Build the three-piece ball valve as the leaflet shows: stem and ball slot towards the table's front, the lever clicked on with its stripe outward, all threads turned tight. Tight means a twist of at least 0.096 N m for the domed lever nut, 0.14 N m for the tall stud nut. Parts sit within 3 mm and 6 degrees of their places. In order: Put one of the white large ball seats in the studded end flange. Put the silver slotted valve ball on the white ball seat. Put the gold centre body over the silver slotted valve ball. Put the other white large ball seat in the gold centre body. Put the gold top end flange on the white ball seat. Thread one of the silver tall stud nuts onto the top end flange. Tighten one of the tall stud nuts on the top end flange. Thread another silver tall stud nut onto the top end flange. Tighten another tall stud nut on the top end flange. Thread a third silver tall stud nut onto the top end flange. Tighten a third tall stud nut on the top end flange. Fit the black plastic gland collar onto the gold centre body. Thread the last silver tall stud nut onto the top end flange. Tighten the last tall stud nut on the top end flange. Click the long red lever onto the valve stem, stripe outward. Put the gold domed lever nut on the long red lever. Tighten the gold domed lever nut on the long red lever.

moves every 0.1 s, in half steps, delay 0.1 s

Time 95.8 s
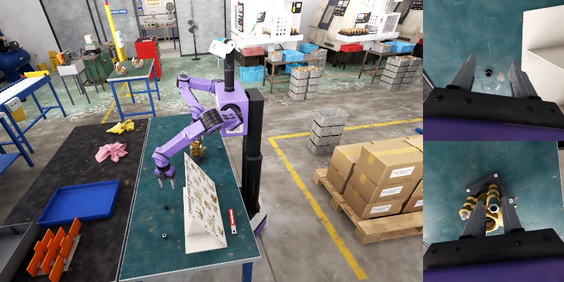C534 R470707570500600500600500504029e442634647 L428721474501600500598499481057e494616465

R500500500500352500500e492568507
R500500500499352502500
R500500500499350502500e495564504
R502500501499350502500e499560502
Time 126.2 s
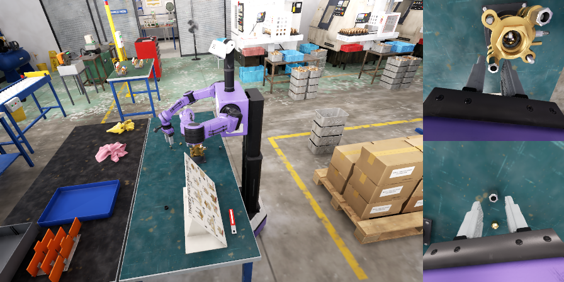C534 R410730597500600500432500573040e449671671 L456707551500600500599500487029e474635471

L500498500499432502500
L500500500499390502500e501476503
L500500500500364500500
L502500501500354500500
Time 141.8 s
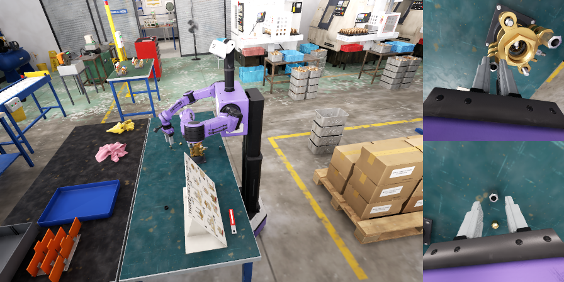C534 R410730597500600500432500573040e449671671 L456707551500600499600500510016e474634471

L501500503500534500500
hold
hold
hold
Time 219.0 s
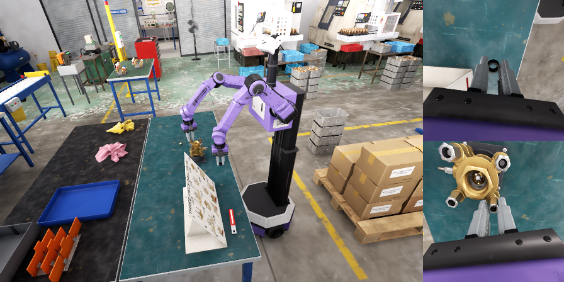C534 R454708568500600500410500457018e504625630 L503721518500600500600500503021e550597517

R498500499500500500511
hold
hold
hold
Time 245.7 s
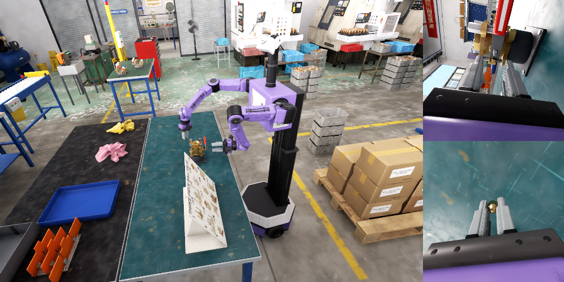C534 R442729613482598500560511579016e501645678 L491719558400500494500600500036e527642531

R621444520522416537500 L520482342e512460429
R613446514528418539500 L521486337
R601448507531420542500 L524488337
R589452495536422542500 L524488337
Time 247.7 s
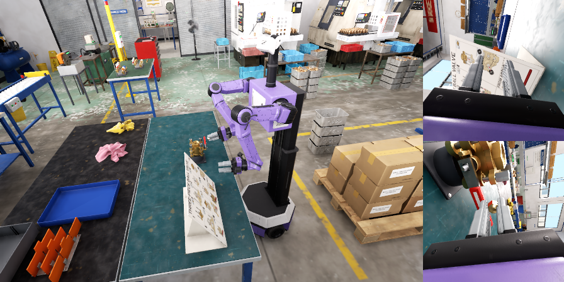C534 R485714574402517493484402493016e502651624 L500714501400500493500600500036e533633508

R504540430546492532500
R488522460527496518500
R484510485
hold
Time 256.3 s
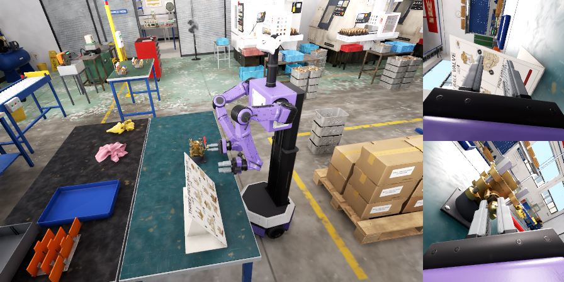C534 R481720562400499492495423564016e506668625 L500714501400500493500600500036e533633508

R500504500351500487500
R500504500350500486500
R500504500351500484500e512558544
R501504498353500485500
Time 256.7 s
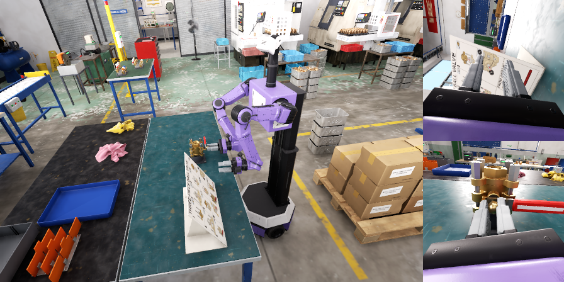C534 R481720562400499492492496600016e506677632 L500714501400500493500600499036e533633508

R501504498353500485500
R501504498351500487500e511532521
R501504498351500487500e506512509
R501504498351498487500e500500500
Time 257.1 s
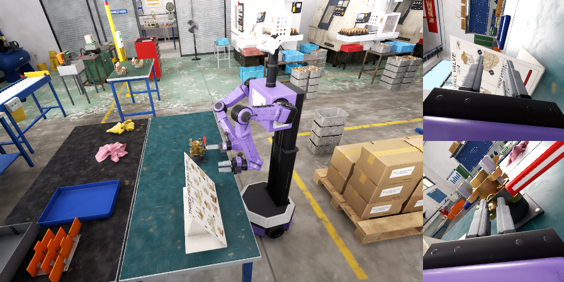C534 R481720562400499492494571571016e508684637 L500714501400500493500600499036e533633508

R501504496351498487500e500498500
R501502496351498487500e500500500
R501502496357498486500e500500500
R501502496392498490500
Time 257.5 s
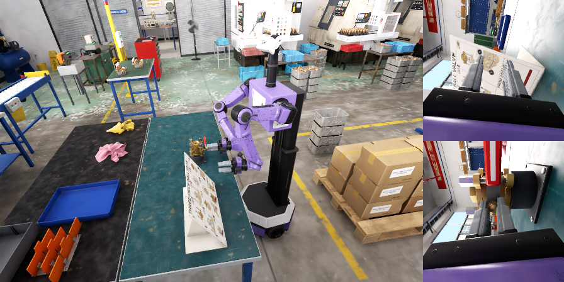C534 R481721563400500492500600496016e508684637 L500714501400500493500600499036e533633508

R501502496434498495500
R501500496470498497500
hold
hold
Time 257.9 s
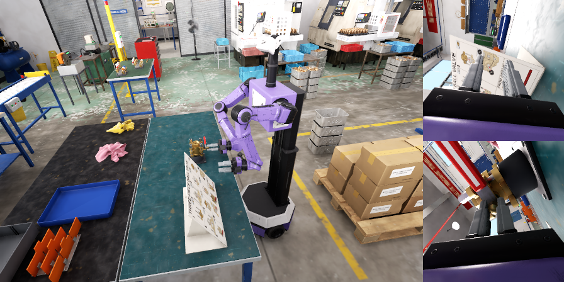C534 R481721563400500492503591458016e509685637 L500714501400500493500600500036e533633508

hold
R501500496500498500513
hold
hold
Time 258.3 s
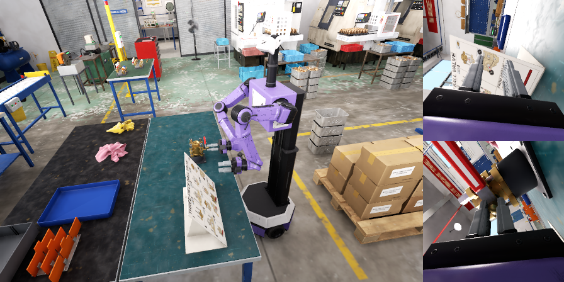C534 R481721562400500492503590457030e509685637 L500714501400500493500600500036e533633508

hold
R502500501509500502500
R502500501548500504500
R500500500591500507500
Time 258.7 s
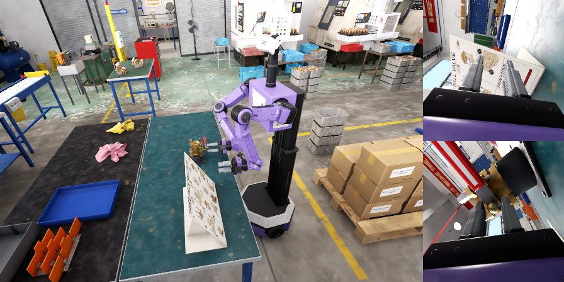C534 R481721562400500492503591460029e508684637 L500714501400500493500600500036e533633508

R500500500625500511500
R500500500641500513500
R500500500646500514500
R500500500649500513500
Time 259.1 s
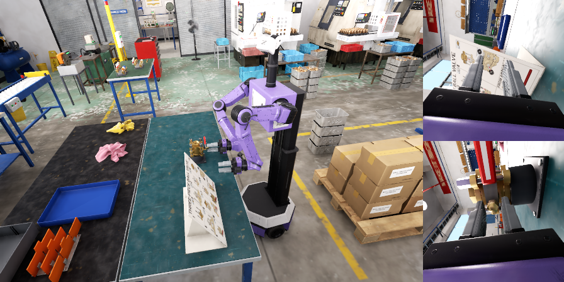C534 R481721562400500491498597525029e506676631 L500714501400500493500600500036e533633508

R499500502649502513500
R500498500649502513500e502440448
R500500500647502512500e506444449
R500500500647502512500
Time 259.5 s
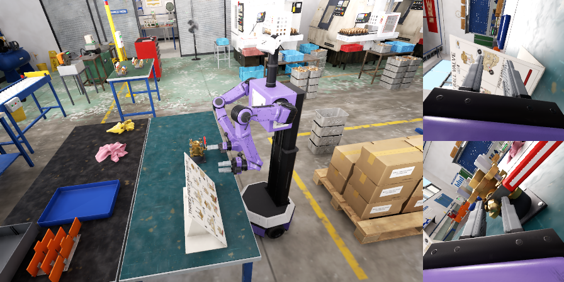C534 R481721562400500491492547588029e506666622 L500714501400500493500600500036e533633508

R499500502647500512500e512452454
R499498502649500513500
R499498502649500513500e517456458
R500500500649500513500e511476476
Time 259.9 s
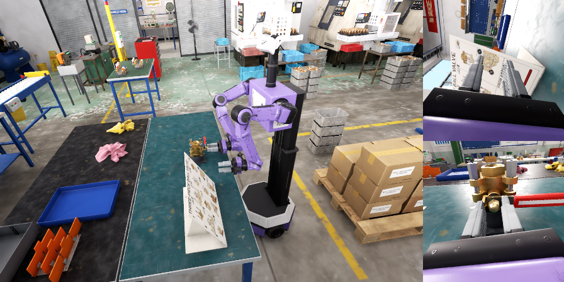C534 R481721562400500491492467594029e508658615 L500714501400500493500600500036e533633508

R500500500647502512500e506490489
R500500500647502512500e501500498
R500500500647500512500e500502500
R500500500649500513500e500500500
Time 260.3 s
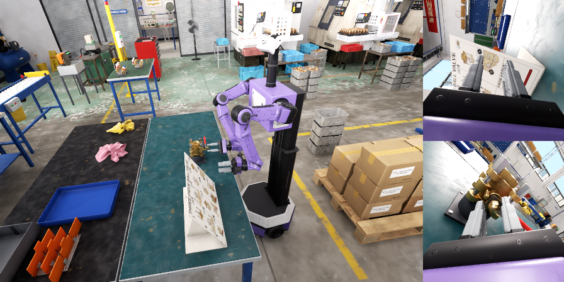C534 R481721562400500492497408539029e509657613 L500714501400500493500600500036e533633508

R500500500649500513500e499500502
R502500501641500513500e501496498
R502500501607500509500
R500500500566500505500
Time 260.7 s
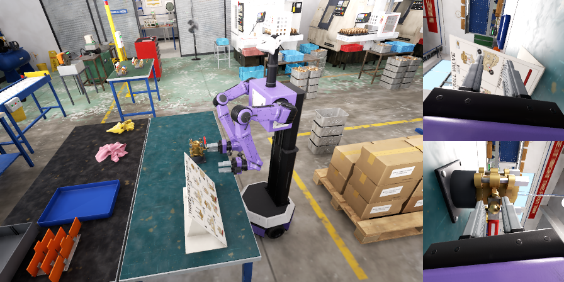C534 R481721562400500492504408461029e509656613 L500714501400500493500600500036e533633508

R500500500
hold
R500498500503500500500
R500500500500500500471
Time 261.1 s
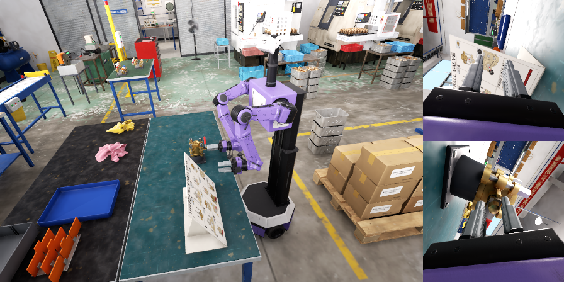C534 R481721562400500492505418443029e510656612 L500714501400500493500600500036e533633508

hold
hold
R500500500
R500500500493500500500
R500500500455500496500e492512514
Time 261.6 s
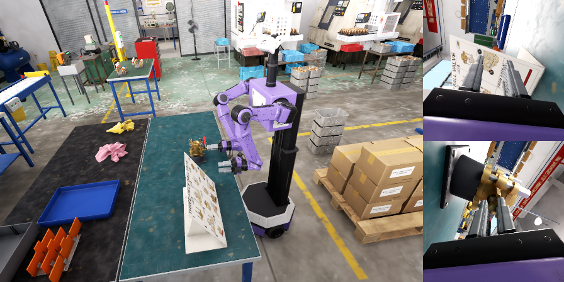C534 R481721562400500492505418443016e510656612 L500714501400500493500600500036e533633508

R500500500410500492500e485528529
R500500500373500488500
R500500500356500488500e482544547
R500502500351500487500
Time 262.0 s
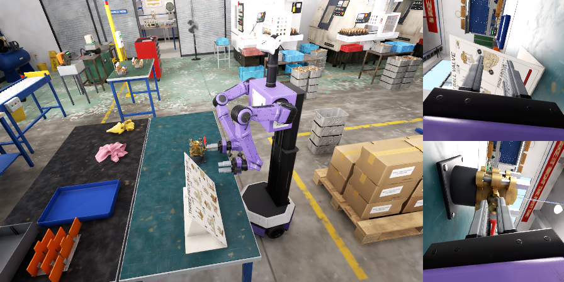C534 R481721562400500492501401487016e507660617 L500714501400500493500600500036e533633508

R500502500351500487500e487554550
R500502500351500487500
R500502500351500487500e495560552
R500504500351500487500
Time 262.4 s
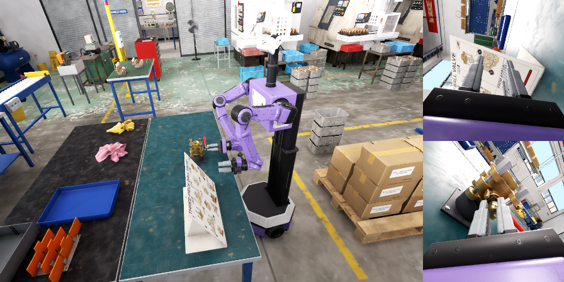C534 R481720562400500492495423564016e505668625 L500714501400500493500600500036e533633508

R500504500351500487500
R500504500351500487500e508560546
R500504500351500487500
R501504498351500487500
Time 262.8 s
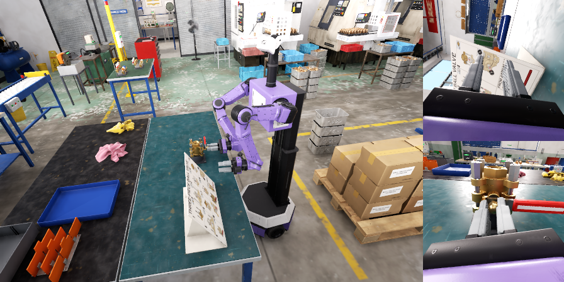C534 R481720562400499492492495600016e506677632 L500714501400500493500600499036e533633508

R500504497351500487500
R500504497351500487500e511528519
R500504497351500487500e506512509
R501504496351498487500e502502501
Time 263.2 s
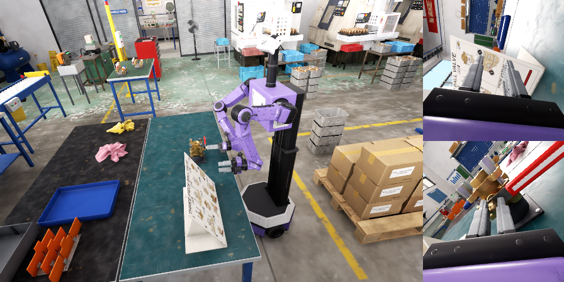C534 R481720563400499492494571571016e508683636 L500714501400500493500600499036e533633508

R501504496351498487500e502502501
R501504496350498486500e500500500
R499502494357498486500e498498499
R499502494392498490500
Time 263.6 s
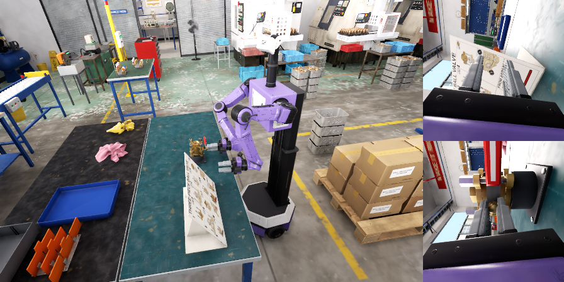C534 R481721563400500493500600496016e508684637 L500714501400500493500600499036e533633508

R499502494435498493500
R501500496470498497500
hold
hold
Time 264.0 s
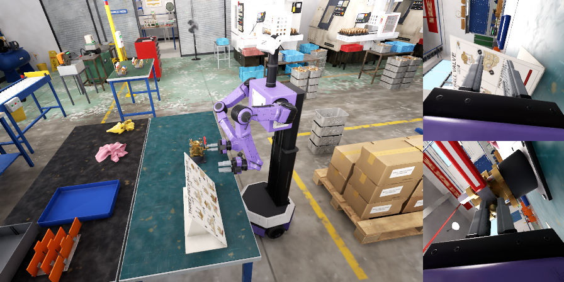C534 R481721563400500493503591458016e509685637 L500714501400500493500600499036e533633508

hold
hold
R501500496500498500513
hold
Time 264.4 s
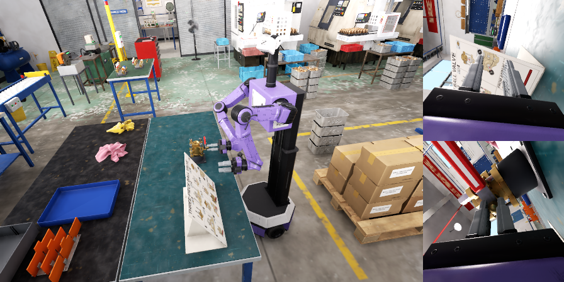C534 R481721563400500493503590457021e509685637 L500714501400500493500600500036e533633508

hold
R500500497
R500500500526500502500
R500500500569500505500
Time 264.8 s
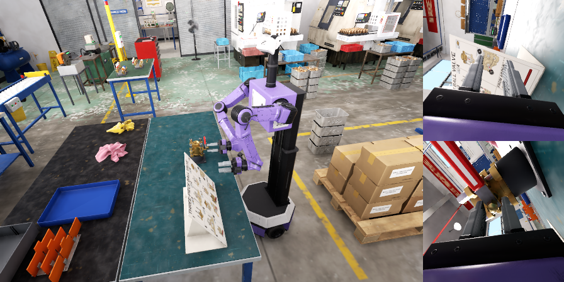C534 R481721562400500492503591459029e508684637 L500714501400500493500600500036e533633508

R500500500611500510500
R500500500637500512500
R500500500646500514500
R500500500647500512500
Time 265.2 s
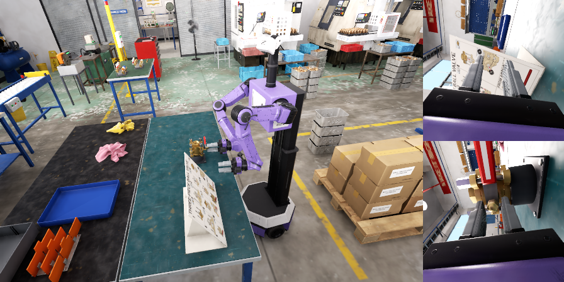C534 R481721562400500491498597525029e506677631 L500714501400500493500600500036e533633508

R502500501647500512500
R500498500647502512500e501444450
R500498500649502513500
R500500500649502513500e508448453
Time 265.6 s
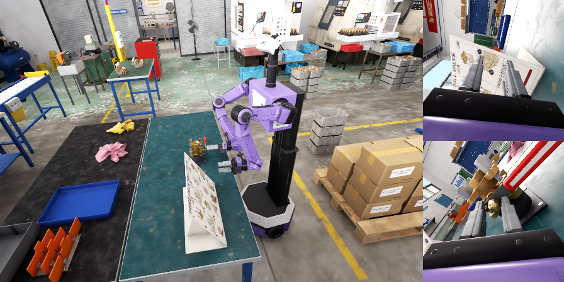C534 R481721562400500492493547588029e506667623 L500714501400500493500600500036e533633508

R500500500649500513500
R500500503647500512500e514452455
R499498502647500512500
R502500501647502512500e513470470
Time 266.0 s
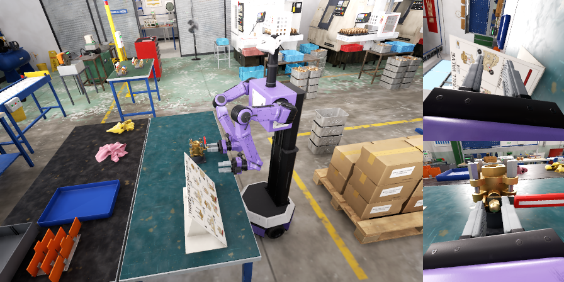C534 R481721562400500491492467594029e508659616 L500714501400500493500600500036e533633508

R500500500649502513500e509482482
R500500500649502513500e501500498
R500500500647500512500e501498498
R502500501647500512500e499500502
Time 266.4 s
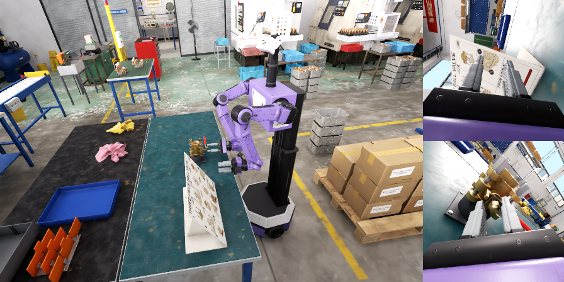C534 R481721562400500492497408539029e509657613 L500714501400500493500600500036e533633508

R502500501647500512500e499500502
R502500501649500513500e499500502
R500500500625500510500
R500500500588500507500
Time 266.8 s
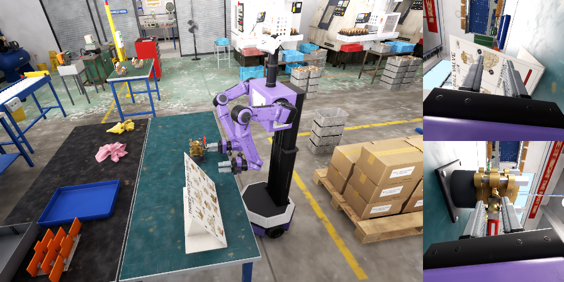C534 R481721562400500492504408461029e509657613 L500714501400500493500600500036e533633508

R500500500546500502500
hold
hold
hold
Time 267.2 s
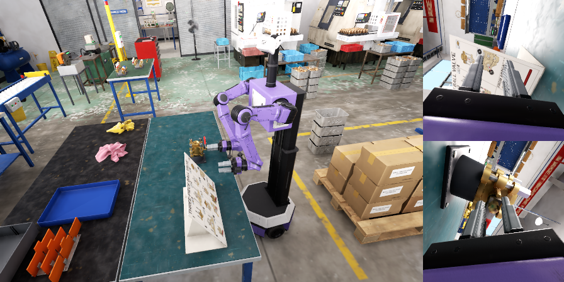C534 R481721562400500492505418443029e510655612 L500714501400500493500600500036e533633508

R500500500500500500471
hold
hold
hold
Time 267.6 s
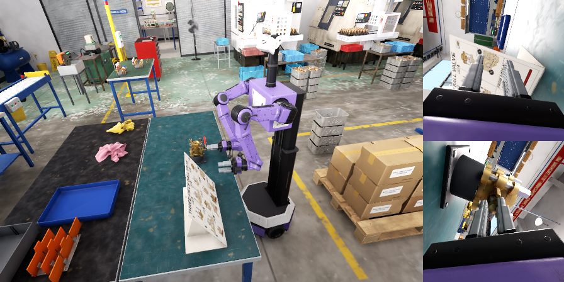C534 R481721562400500492505418443016e510655612 L500714501400500493500600500036e533633508

R500500500476500499500e494510511
R500500500431500495500e489520521
R500500500389500490500e483534535
R500500500363500488500
R500500500354500487500e482550549
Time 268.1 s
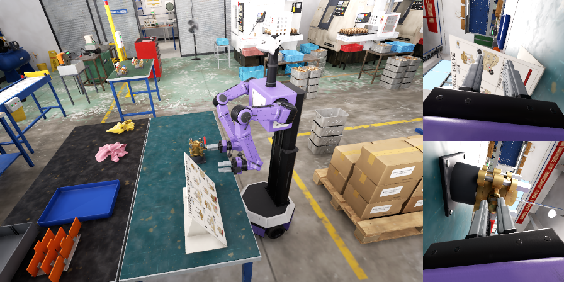C534 R481721562400500492502403477016e508659616 L500714501400500493500600500036e533633508

R500502500351500487500
R500502500351500487500
R500502500351500487500e494558551
R500502500351500487500
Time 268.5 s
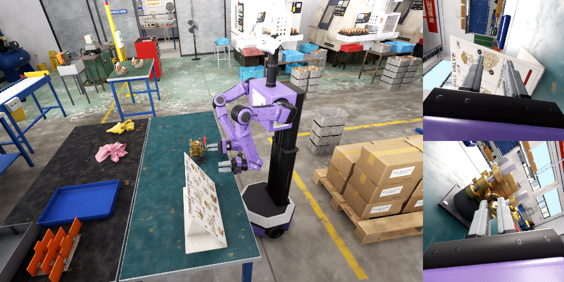C534 R481720562400500492495417555016e506667624 L500714501400500493500600500036e533633508

R500504500350500486500
R500504500350500486500e506562548
R500504500350500486500
R500504500350500486500
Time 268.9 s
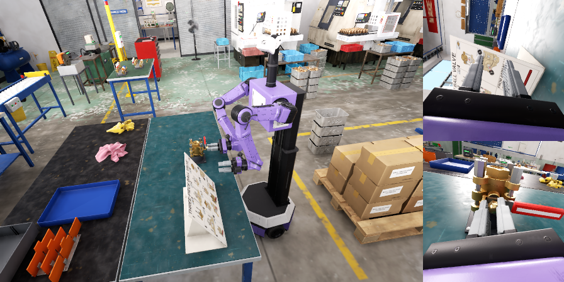C534 R481720562400500492492485599016e506676631 L500714501400500493500600499036e533633508

R500504497350500486500
R500504497350500486500e512536524
R500504497351500487500e509520512
R500504497353500485500e505510504
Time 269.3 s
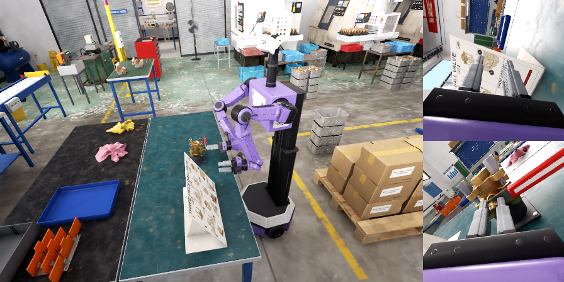C534 R481720562400499492493563577016e508683636 L500714501400500493500600499036e533633508

R501504496353500485500e502502501
R501504496350498486500e500502500
R499502494350498486500e500500500
R499502494371498487500e500500500
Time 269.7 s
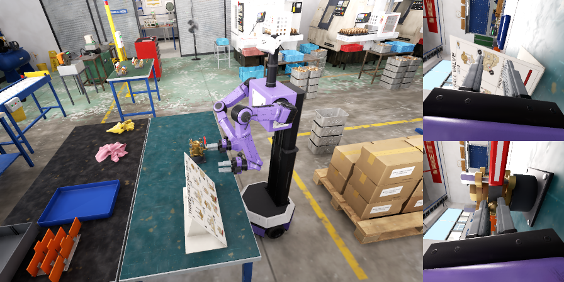C534 R481721563400500492499600507016e508684637 L500714501400500493500600499036e533633508

R499502494413498492500
R499502494454498495500
R501500496480498497500
hold
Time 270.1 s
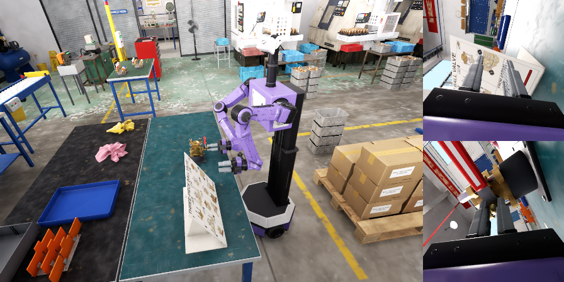C534 R481721563400500492503592460016e509684637 L500714501400500493500600499036e533633508

hold
hold
R501500496500498500513
hold
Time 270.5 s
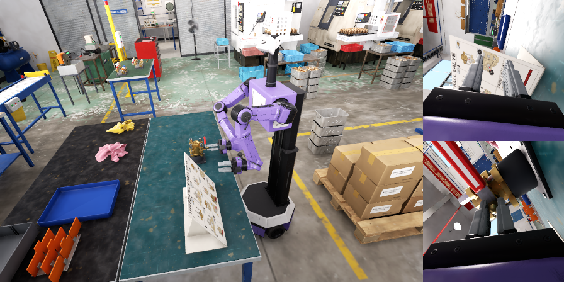C534 R481721563400500492503591458019e509684637 L500714501400500493500600500036e533633508

hold
hold
R500500500507500500500
R500500500546500503500
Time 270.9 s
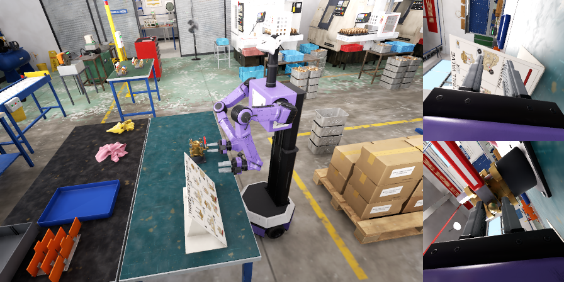C534 R481721562400500491504591458029e508684637 L500714501400500493500600500036e533633508

R500500500591500507500
R500500500625500511500
R500500500641500513500
R500500500646500514500
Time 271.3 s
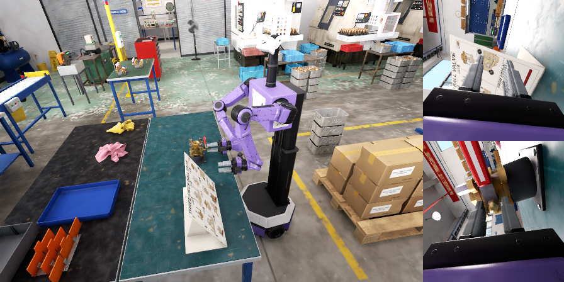C534 R481721562400500491500600504029e506678632 L500714501400500493500600500036e533633508

R500500500649500513500
R500500500649502513500
R500498500649502513500e502446451
R499498502649502513500
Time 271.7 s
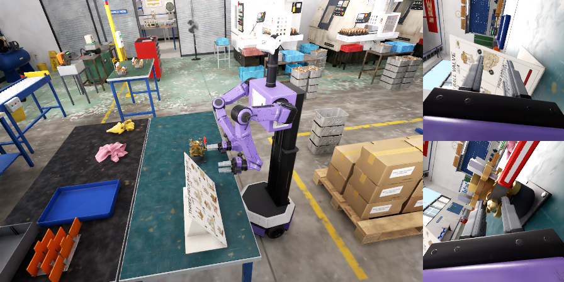C534 R481721562400500491493564576029e506668624 L500714501400500493500600500036e533633508

R499500502647500512500e509446452
R500500503647500512500e512452454
R502500501647500512500
R500500500649500513500e518456456
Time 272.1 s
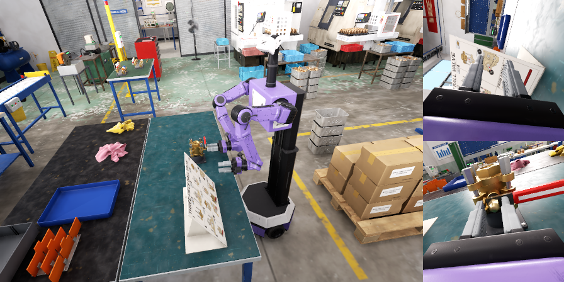C534 R481721562400500492492487599029e507660617 L500714501400500493500600500036e533633508

R500498500644500512500e510478477
R500498500628502510500e506490489
R502500501604502509500
R500500500568500507500
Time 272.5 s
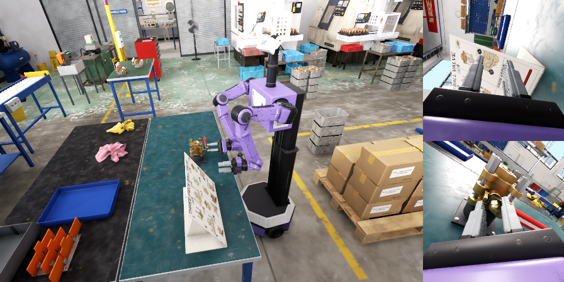C534 R481721562400500492495421561029e509657613 L500714501400500493500600500036e533633508

hold
hold
R500500500503500500471
hold
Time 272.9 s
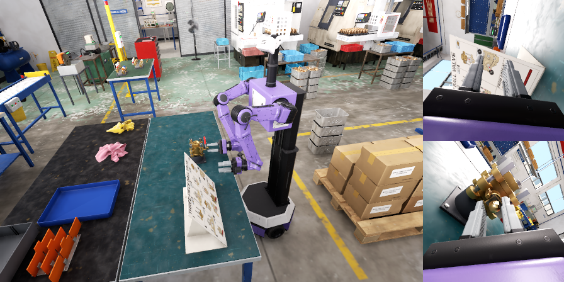C534 R481721562400499492497409542029e510656612 L500714501400500493500600500036e533633508

hold
hold
R500502500491500498500
R500502500454500495500e492514514
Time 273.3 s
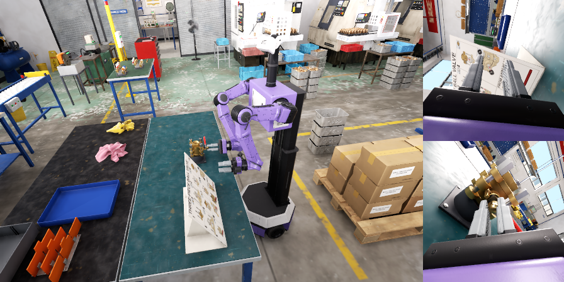C534 R481721562400499492497409542016e510655612 L500714501400500493500600500036e533633508

R501502498409500491500e485528529
R501502498373500488500
R500504497357498486500e484544541
R500504497351500487500
